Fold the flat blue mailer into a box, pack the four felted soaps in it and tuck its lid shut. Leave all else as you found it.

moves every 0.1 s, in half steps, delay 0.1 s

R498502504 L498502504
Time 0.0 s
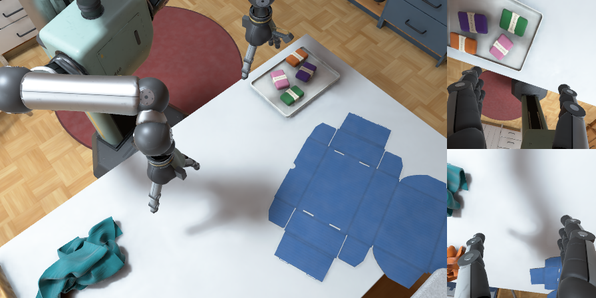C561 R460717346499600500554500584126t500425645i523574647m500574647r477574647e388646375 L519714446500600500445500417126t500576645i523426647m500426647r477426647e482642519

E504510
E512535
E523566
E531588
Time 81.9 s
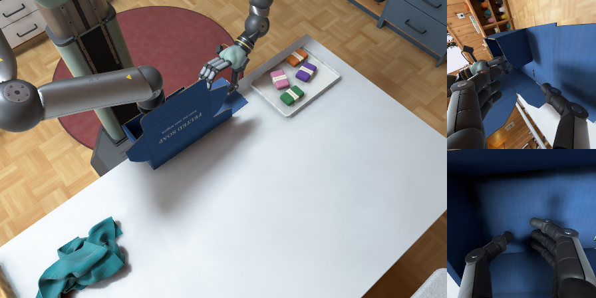C561 R446748396500600500578500563032t500475645i523523647m500525647r477524647e396638359 L489735433442544431561579500072t500546645i523456647m500455646r477455647e524639534

Rr500501500 L547508456478512476500t500503500i500497500m500498500r500498500
Rm500502501 L542516447477508475500t500504500i500496500m500496500r500496500
Ri500509501 L517520446481506479500
L486520452489504485500i500497500
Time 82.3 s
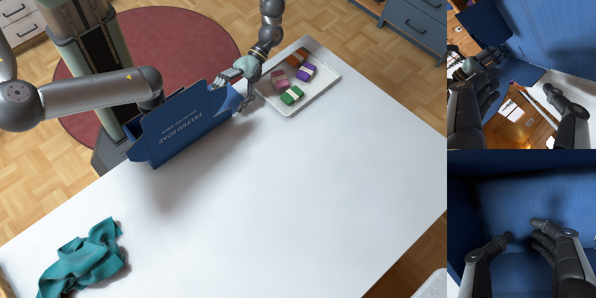C561 R446748396500600500578500563032t500475645i523523646m500525647r477524647e396638359 L497737423445543429572567485077t500548645i523453647m500453646r477453647e525641528

L468514457497500495500m500499500r500499500
Ri500507502r500500501 L459508468503496505500t500499500i500501500m500501500r500501500e500524445
Rt500496501 L464500506511494515500t500499500
Ri500505502 L472496549519492521500i500501500
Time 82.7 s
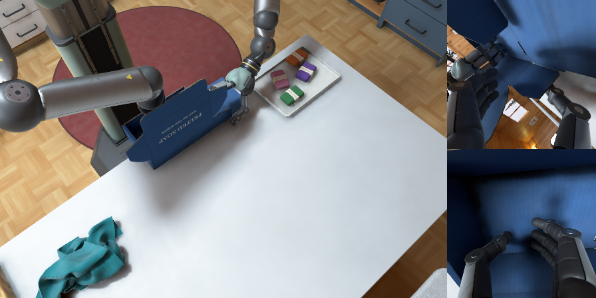C561 R446748396500600500578500563032t500475645i523526646m500524647r477524647e396638359 L489738415445543429572568486079t500549645i523452647m500452646r477452647e525645521

L469496558519490524500
Ri500505502 L460500545518490525500t500494500i500503500m500503500r500503500
Ri500504502r500501500 L449506523520492522500t500485499i500507500m500508500r500507500
L441508505522496521500t500479498i500511500m500511500r500511500
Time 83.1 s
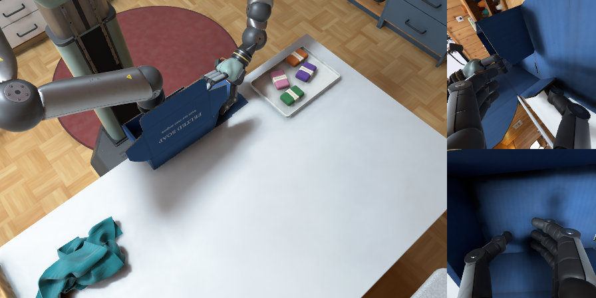C561 R446748396500600500578500563032t500474645i523525647m500524647r477524647e396638359 L480738424443544431559581502073t500545645i523455647m500455646r477454647e524644527

L433506480514500514500t500486499i500506500m500507500r500506500
Ri500504502 L434504457505500507500t500493500i500506500m500506500r500506500
L452504436498502506500t500507501i500500499m500500501r500501500e497540417
Ri500503502 L475506424492504509500t500510501i500499500m500499500e493542405
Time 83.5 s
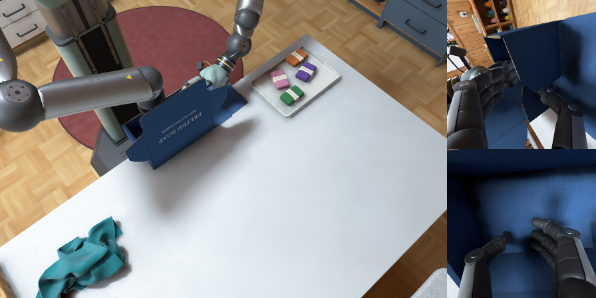C561 R446748396500600500578500563032t500474645i523525647m500524647r477524647e396638359 L468738418440544433553585507053t500533644i523462647m500462646r477462647e523648522

L494506445494504508500t500511501i500499500r500499500
Lt500508500
Rt500497501 L507502535503498497500
Ri500502501 L515500578508496491500t500505500i500498500m500498500r500498500
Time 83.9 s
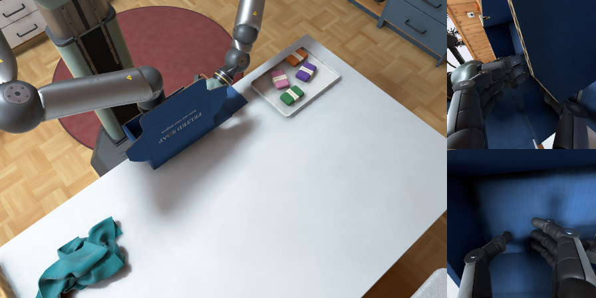C561 R446748396500600501578500563032t500474645i523525647m500524647r477524647e396638359 L466739408436539433550587504064t500543645i523461647m500461647r477461647e522653512

L529498584511494493500t500505500i500497500m500497500r500496500
L541496563511494499500t500501500r500497500
L547494550513494503500t500501500i500495500m500495500r500495500
Ri500502502r500500499 L548488548513494506500t500499500i500497500m500497500r500497500
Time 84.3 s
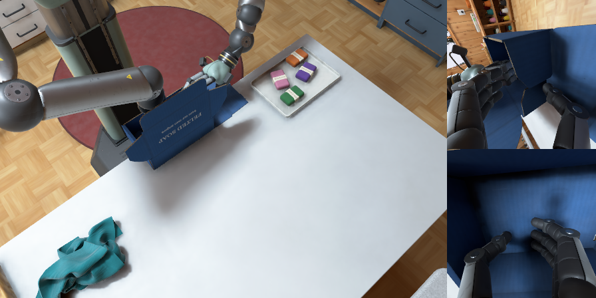C561 R446748396500600500578500563032t500474645i523525647m500524647r477524647e396638359 L475738425441548434552584515071t500547645i523458647m500458647r477458647e524644527

Rt500498501i500501502r500499500 L545474561516492506500t500502500i500495500m500495500r500495500
Rr500499500 L543462576516490506500t500501500i500498500m500498500r500498500
Ri500501501r500500501 L543470586515492504500t500504500i500495500m500495500r500495500
L543488591510494503500t500501500i500499500m500499500r500499500
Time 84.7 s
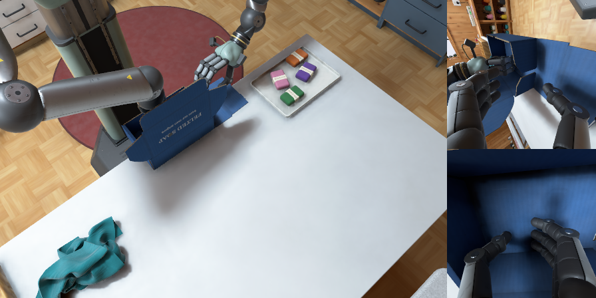C561 R446748396500600500578500562033t500474645i523525647m500524647r477524647e396638359 L483731438444552436547584527075t500547645i523455647m500455647r477455647e523636538

Ri500501501 L546508591507494501500t500504500i500496500m500496500r500496500
L546526591506494500500t500501500i500499500m500499500r500499500
Rt500499501 L547538581504494501500t500504500i500496500m500496500r500496500
Rr500500499 L547546568504494501500t500501500i500499500m500499500r500499500e508512481
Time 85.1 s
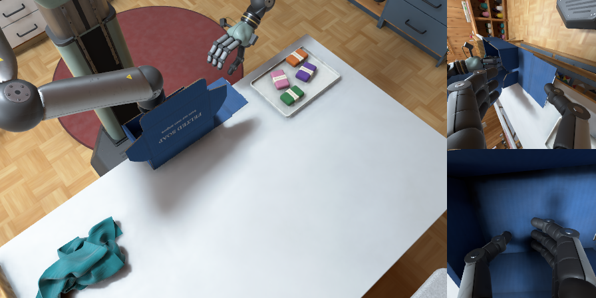C561 R446748396500600500578500562033t500474645i523525647m500524647r477524647e396638359 L495735459447556436545582534081t500550645i523452647m500451647r477451647e518628552

Ri500500501 L544560553t500504500i500496500m500496500r500496500
L540574539t500501500i500499500m500499500r500499500
Rt500499500 L531590531t500504500i500496500m500496500r500496500
L525594523t500507500i500494500m500494500r500494500
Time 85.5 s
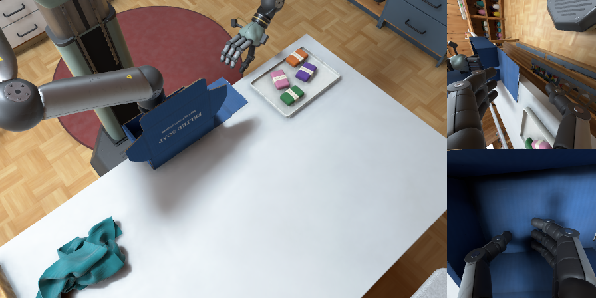C561 R446748396500600500578500562033t500474645i523525647m500524647r477524646e396638359 L503747468447556436544582536085t500552645i523449647m500449647r477449647e519632548

Rm500502500 L514566514t500507500i500493500m500493500r500493500
L505528507
hold
Rt500500501i500499500 L499502502
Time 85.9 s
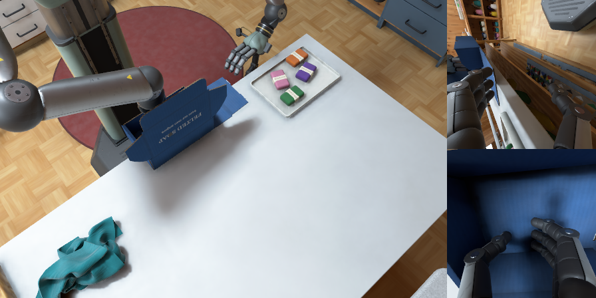C561 R446748396500600500578500562033t500473645i523525647m500525647r477524646e396638359 L505758470447556436544582536098t500558645i523443647m500443647r477443647e519642541

hold
Rm500501500
L502502501
L503504500
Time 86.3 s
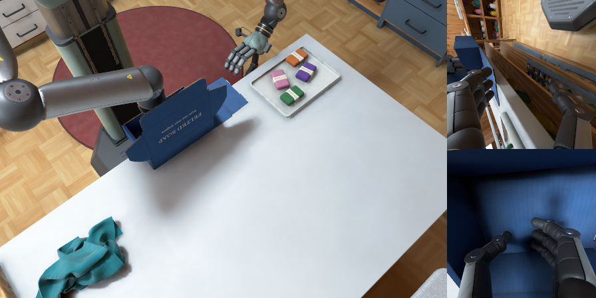C561 R446748396500600500578500562034t500474645i523525647m500525647r477524646e397638359 L505758470448556436545582536099t500559645i523443647m500442647r477442647e519642542

Ri500498501m500500501r500500501
Rt500501500m500499501
hold
Rt500501500i500498501
R496516502m500499500 L496514499
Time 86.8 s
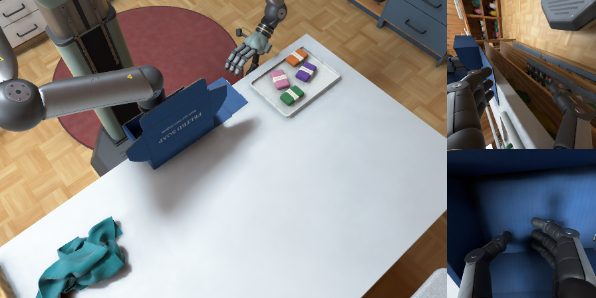C561 R446748396500600500578500562033t500474645i523525647m500525647r477524647e396638359 L506758470448556436545582536099t500559645i523443647m500442647r477442647e520642541

R496518502i500497500 L486544491
L479560485
L471540481
Rm500499500 L471514478501498498500
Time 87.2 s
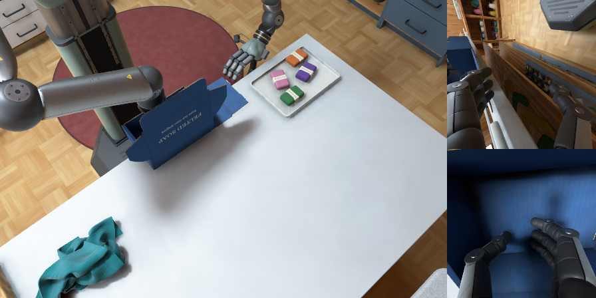C561 R446748396500600500578500562033t500473645i523524647m500524647r477524647e396638359 L502767467447556436544582536099t500559645i523442647m500442647r477442647e518650537

Rr500501500 L473504480
Rt500502500 L477488483t500499500i500502500m500502500r500502500
L483452486t500495500i500501500m500501500r500501500e517468496
L487426484t500490500i500504500m500504500r500503500e519450505
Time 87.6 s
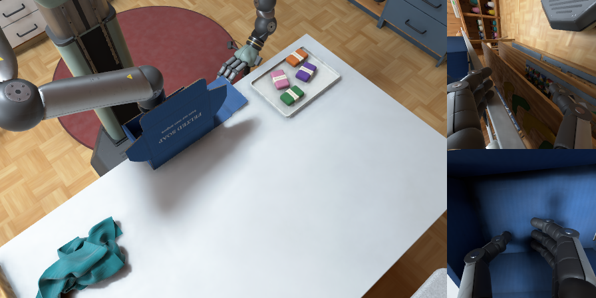C561 R446748396500600500578500562033t500473645i523524647m500524647r477524647e396638359 L497766463448557436545582537098t500559645i523443647m500442647r477443647e518649537

Rt500503499m500499500 L484426479499502502500t500483500i500507501m500507501r500506501
L478438474498504506500t500481500i500510501m500509501r500508501
L473448467499506507500t500474497i500514500m500513500r500513500
R494518500r500501500 L470460461499506507500t500483498i500510500m500509500r500509500
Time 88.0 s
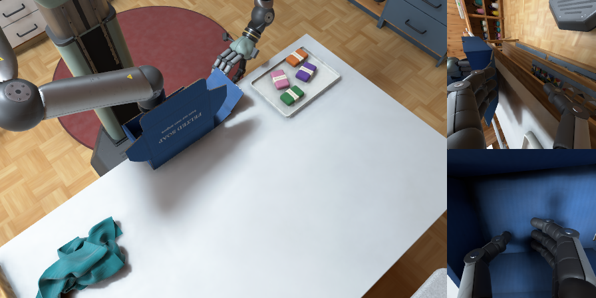C561 R446748396500600500578500562033t500473645i523524647m500524647r477524647e396638359 L493749457446555436543583536073t500542646i523451647m500451648r477450648e521638542

Rt500504500m500499500 L467468462499506507500t500484497i500510499m500509499r500510499
L468476463499506507500t500509500i500504499m500504499r500505499
Rm500498500 L470480461498504506500t500515501i500498499m500499499r500499499
L467482464498504506500t500511502i500501500m500502500r500502500
